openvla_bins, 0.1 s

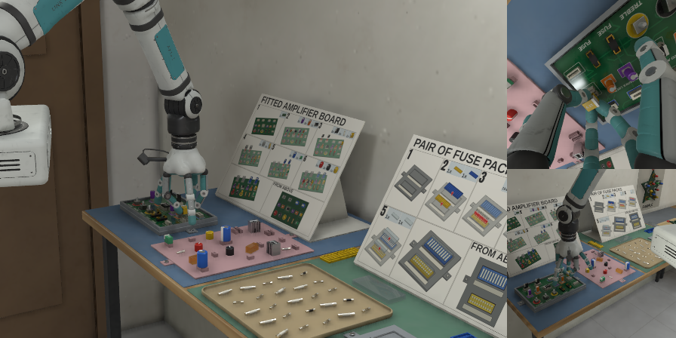R -162 93 1916, 0 96 27, 85 -14 51, 11, tips 0 -15 146, 89 -29 145, 7 11 146, -7 11 146, -94 -30 144. Base. Camera 650, 0 -96 -27

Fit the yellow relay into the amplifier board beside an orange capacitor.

129 130 129 130 126 128 0 128 128 128 128 128 128 128 128 128 128 128 128 128 128 128 128 128 128
